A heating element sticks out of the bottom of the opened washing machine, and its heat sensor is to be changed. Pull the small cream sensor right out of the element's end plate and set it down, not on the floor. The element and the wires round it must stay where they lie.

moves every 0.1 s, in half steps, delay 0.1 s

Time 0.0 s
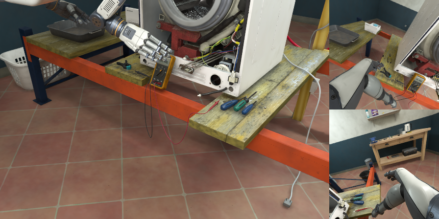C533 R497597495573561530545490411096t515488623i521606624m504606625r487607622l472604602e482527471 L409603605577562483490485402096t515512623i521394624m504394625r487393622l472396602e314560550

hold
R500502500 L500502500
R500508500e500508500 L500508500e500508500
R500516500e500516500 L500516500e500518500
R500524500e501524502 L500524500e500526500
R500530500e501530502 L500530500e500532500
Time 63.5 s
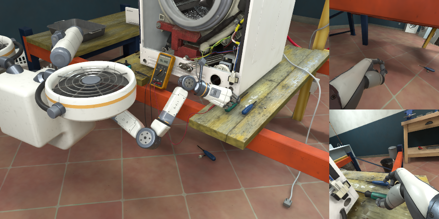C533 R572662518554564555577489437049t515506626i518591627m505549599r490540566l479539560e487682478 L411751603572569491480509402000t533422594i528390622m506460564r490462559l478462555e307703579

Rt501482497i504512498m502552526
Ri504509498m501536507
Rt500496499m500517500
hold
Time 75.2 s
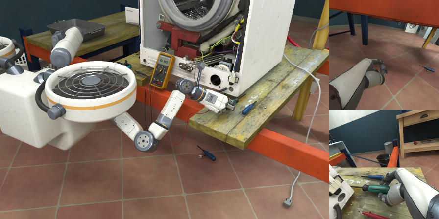C533 R567667515553565554574497432022t514529624i524565626m506567625r490541557l478541552e485685477 L411751603572569491480509402000t533422594i528390622m506460564r490462559l478462555e306703580

R457490444t503520494i498490497m500490497r500502499
R458492446t503522493i498489496m499490496
R467492457
R476494468
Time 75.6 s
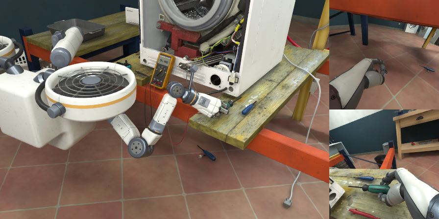C533 R558665503553565554574497433021t514529624i524565625m506567625r490543556l478542551e479690474 L411751603572569491480509402000t533422594i528390622m506460564r490462559l478462555e306703579

R487496482
hold
hold
hold
R501490486499508498500
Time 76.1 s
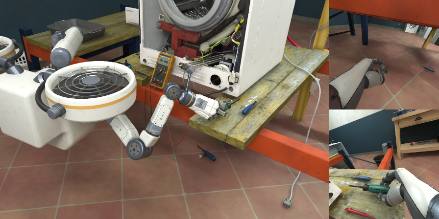C533 R556665501552565554574497433021t514529624i524565625m505567625r490543556l478542551e478691474 L411751603572569491480509402000t533422594i528390622m506460564r490462559l478462555e306703579

R502482468501516497500
R503474450501526497500e502486492
R500474437500532496500e499486491
R495476429498536497500e497490490
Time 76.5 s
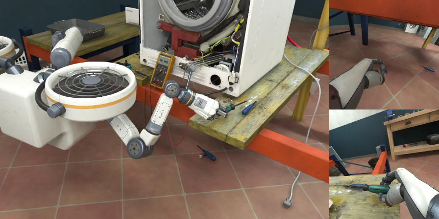C533 R557661492561565546563496423021t514529624i524565625m505567625r490543556l478542551e479689473 L411751603572569491480509402000t533422594i528390622m506460564r490462559l478462555e306703579

R491482422498536497500
R486488422496536498500
R478496420495538499500
R471504424495536499500
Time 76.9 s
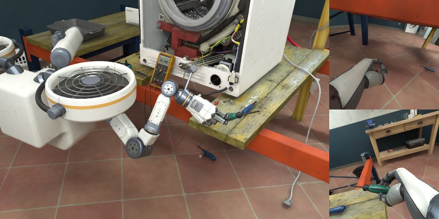C533 R554657472573564523537492407021t514529624i524565625m505567625r490543556l478542551e478687471 L411751603572569491480509402000t533422594i528390622m506460564r490462559l478462555e306703579

R462514425493536500500e469510483
R453526428494536501500e458518481
R445538435493534504500e453526484
R440550442493530504500e447534489
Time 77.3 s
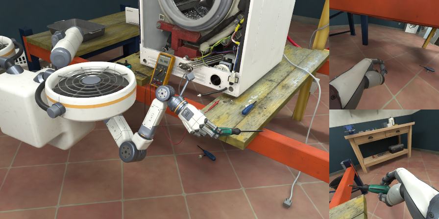C533 R544662456576565501512487402021t514529624i524565625m505567625r490543556l478542551e470691468 L411751603572569491480509402000t533422594i528390622m506460564r490462559l478462555e307703579

R440560450491528505500e438538493
R448574463487520510500e429542498
R462586479485510514500e425542503
R472594489484502516500e425538507
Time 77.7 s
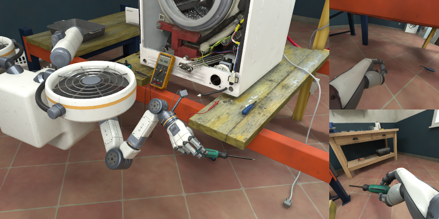C533 R533676448571569485499480402021t514529624i524565625m505567625r490543556l478542551e459698467 L411751603572569491480509402000t533422594i528390622m506460564r490462559l478462555e307703579

R480598493482498517500e426532509
R486600496483496519500e432526510
R487602498482494520500e437520512
R490600499480490521500e443514513
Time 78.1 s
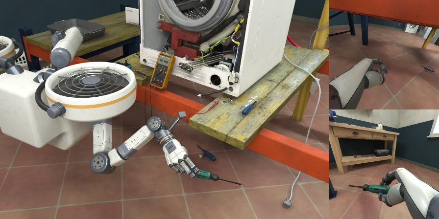C533 R528700446560576476505466406021t514529624i524565625m505567625r490543556l478542551e440706470 L411751603572569491480509402000t533422594i528390622m506460564r490462559l478462555e306703579

R494602501478488522500e450510513
R495600503478486522500e458508511
R495594508477484520500e467506510
R501586513476482519500e475504508
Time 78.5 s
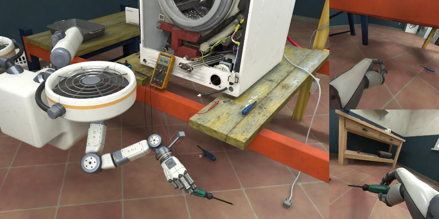C533 R526723447551580468522453414021t514529624i524565625m505567625r490543556l478542551e430708472 L411751603572569491480509402000t533422594i528390622m506460564r490462559l478462555e307703579

R507572519477480516500m501491498e485502506
R511562526478476513500e492502502
R516554535479474512500e497502502
R519548540479472512500e504502502
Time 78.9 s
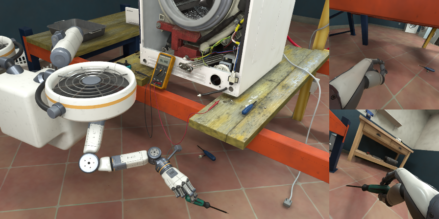C533 R528735452548580464539444427021t514529624i524565625m507567626r490543556l478542551e428709473 L411751603572569491480509402000t533422594i528390622m506460564r490462559l478462555e307703579

R522544545480472509500e507502500
R521540548482472508500
R523538551482470508500
R523538554481468507500
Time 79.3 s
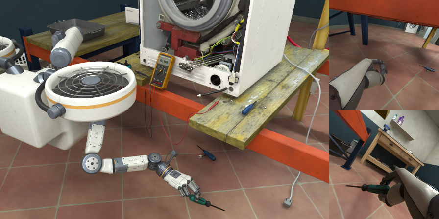C533 R533745462550578462557438446021t514529624i524565625m507567626r490543556l478542551e430710474 L411751603572569491480509402000t533422594i528390622m506460564r490462559l478462555e307703579

R522534557481470507500
R522534561481470504500
R521532562481470504500e520504502
R516532563481470504500e521502499
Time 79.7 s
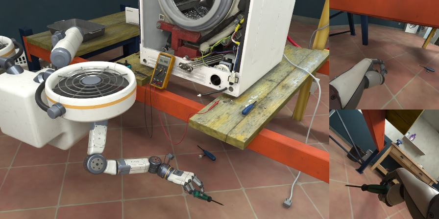C533 R538753474556575464569434471021t514529624i524565625m507567626r490543556l478542551e433711475 L411751603572569491480509402000t533422594i528390622m506460564r490462559l478462555e307703579

R517530564481468504500
R515530568482468501500
R514528571481468500500
R512528572481470500500t504522493m499490496
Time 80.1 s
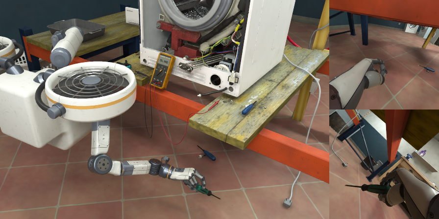C533 R541759489563571467574433498021t514529624i524565625m507567626r490543556l478542551e437713476 L411751603572569491480509402000t533422594i528390622m506460564r490462559l478462555e306703579

R513526573481470500500
R513526576482470497500e535506512
R514522578482470492500
R514516582482470490500
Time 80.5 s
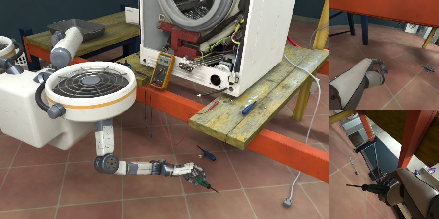C533 R544765506571565472570433524021t514529624i524565625m506567626r490543556l478542551e443715479 L411751603572569491480509402000t533422594i528390622m506460564r490462559l478462555e306703579

R513514585484472489500
R511512589483472487500
R508508593483470487500
R508506595486470488500
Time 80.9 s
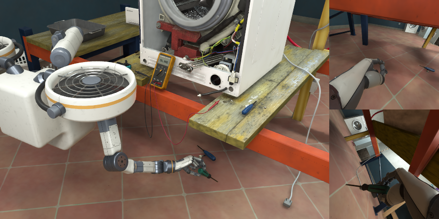C533 R547767525582554481556432547021t515529624i524565625m506567626r490543556l478542551e452717485 L411751603572569491480509402000t533422594i528390622m506460564r490462559l478462555e307703579

R505504599486472488500
R501502599484472489500
R499500600482472490500
R498500599484474493500
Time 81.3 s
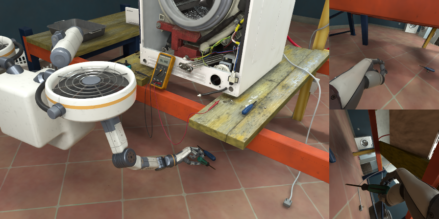C533 R548767550590544496535435568021t515529624i524565625m506567626r490543556l478542551e462720495 L411751603572569491480509402000t533422594i528390622m506460564r490462559l478462555e307703579

R496500600485476495500
R495500601485476495500
R493500602485478495500
R494498599485478495500
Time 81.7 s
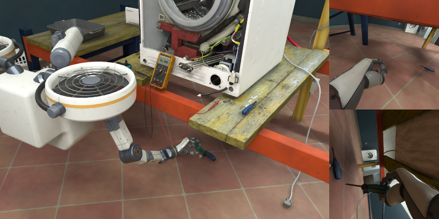C533 R548767573592540507519443580021t515529624i524565625m506567626r490543556l478542551e467721505 L411751603572569491480509402000t533422594i528390622m506460564r490462559l478462555e307703579

R493498597488480495500
R495498577492484498500
R496500556493488500500
R498500529
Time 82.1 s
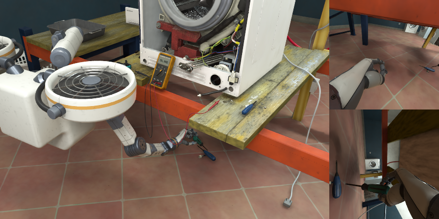C533 R546767589591538514508448585021t515529624i524565625m506567626r490543556l478542551e470721514 L411751603572569491480509402000t533422594i528390622m506460564r490462559l478462555e307703579

hold
hold
R499498498
hold
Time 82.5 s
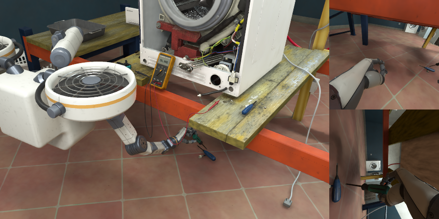C533 R546767592591538515507449586021t515529624i524565625m506567626r490543556l478542551e471720516 L411751603572569491480509402000t533422594i528390622m506460564r490462559l478462555e307703579

hold
R511500507497502499500
R521502516495504499500
R525502522493504500500
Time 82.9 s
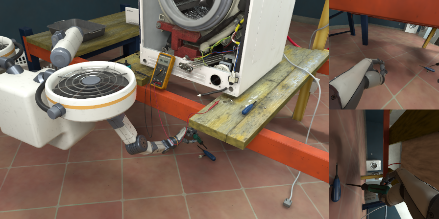C533 R549767593592538513508451587021t515529624i524565625m506567626r490543556l478542551e472720519 L411751603572569491480509402000t533422594i528390622m506460564r490462559l478462555e307703579

R525504522491504501500
R524510521492504502500
R518518515493504504500
R511522510496502505500
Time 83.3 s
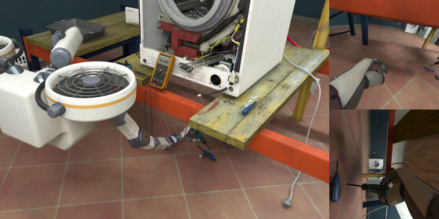C533 R553768597591539509510456589021t515529624i524565625m506567626r490543556l478542551e474719526 L411751603572569491480509402000t533422594i528390622m506460564r490462559l478462555e307703579

R506522506496500505500
R496516498498500504500
R485508490
R481504488498500501500
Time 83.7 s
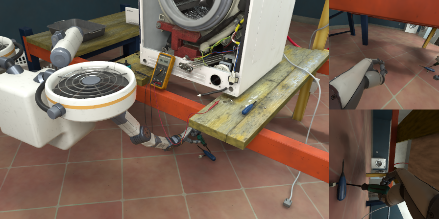C533 R553772597590542508512458590021t515529624i524565625m506567625r490543556l478542551e475717532 L411751603572569491480509402000t533422594i528390622m506460564r490462559l478462555e307703579

R482500485
R479500484e480516470
R479500484e478514474
R478502487e480512475
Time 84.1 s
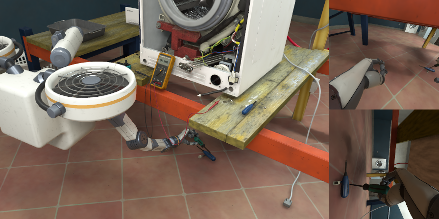C533 R549773594590543507512459590021t516529625i524565625m506566625r490543556l478542551e471720525 L411751603572569491480509402000t533422594i528390622m506460564r490462559l478462555e307703579

R478502487t501522492m500492497e483510475
R477502485
R479500484
R480502486
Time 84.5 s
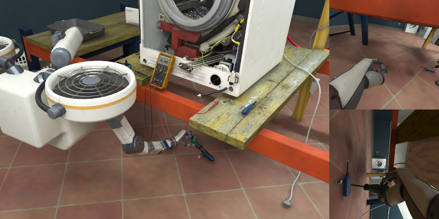C533 R544773591590543507512459590021t516529624i524565625m506566625r490543556l478542551e467722520 L411751603572569491480509402000t533422594i528390622m506460564r490462559l478462555e307703579

R484502489
R490502492t500519494i499491497m500494498
Rt500516495i499492498m500495499
R500500500
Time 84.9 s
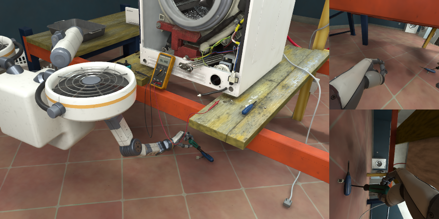C533 R541773589590543507512459590022t515529624i524565625m506566625r490543556l478542551e465723516 L411751603572569491480509402000t533422594i528390622m506460564r490462559l478462555e307703579

hold
R500498500t500518494i499490497m499493498
R501492497504502502500t501523492i498488496m499490497
R502484496509506507500t501524492i498487496
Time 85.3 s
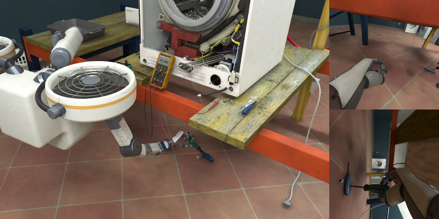C533 R541773589590543507513458590021t515529624i524565625m506567625r490543556l478542551e465724516 L411751603572569491480509402000t533422594i528390622m506460564r490462559l478462555e307703579

R506480494514508512500t502524492
R508482490520512514500m500489496
R511488491521514516500t505523492
R516490495524516516500
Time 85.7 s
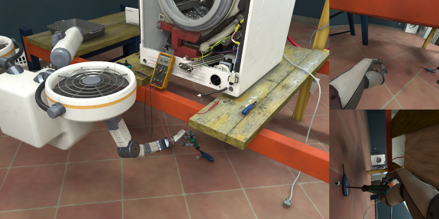C533 R543770587585552506525449582021t512530624i524564625m506567626r490543556l478542551e462724514 L411751603572569491480509402000t533422594i528390622m506460564r490462559l478462555e307703579

R522494498525516518500t505525491m500488495
R525498499522514517500t505528489i498486495m500486494
R529502502522514517500t506531487i497484495m499485494
R530504503521514516500t506533486m499484493
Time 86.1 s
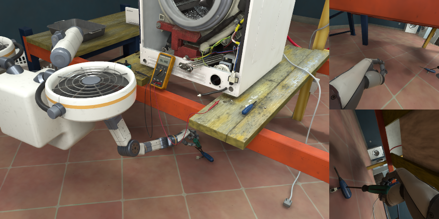C533 R548769587579562506541440569020t513530624i524564625m507567626r490543556l478542551e463724518 L411751603572569491480509402000t533422594i528390622m506460564r490462559l478462555e307703579

R524504505517512513500
R518502503512508509500i498483494
R510502501505504504500
hold
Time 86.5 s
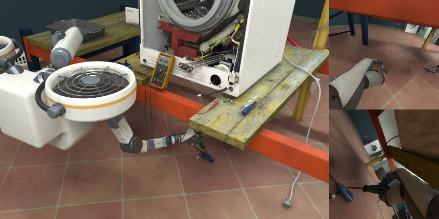C533 R552770588574566508550437560020t513530624i525564625m506567625r490543556l478542551e465724522 L411751603572569491480509402000t533422594i528390622m506460564r490462559l478462555e307703579

hold
hold
R508500509497502499500
R516500519495504499500t507533486i496485494
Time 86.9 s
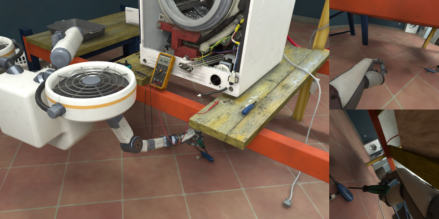C533 R552770588574566507550438560020t513530624i525563625m507567625r490543556l478542551e465723522 L411751603572569491480509402000t533422594i528390622m506460564r490462559l478462555e307703579

R516508523496504500500
R513518518494502501500
R506520510494502501500
R499520503497500502500
